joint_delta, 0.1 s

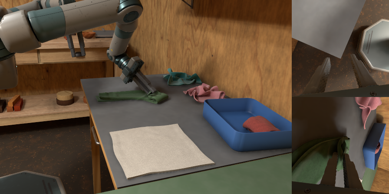R joints 108 12 -133 104 -105 99 66, 640 -251 832, 32 -76 -56, 22 -52 83, 15. L joints 106 53 -88 135 104 -79 13, 443 170 939, 9 -24 -97, -94 -34 0, 50. Torso joints 567. Base. Camera 76 -1135 1203, 48 80 -35, 86 -51 3

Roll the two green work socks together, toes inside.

R507504507503506499495505 B500500500
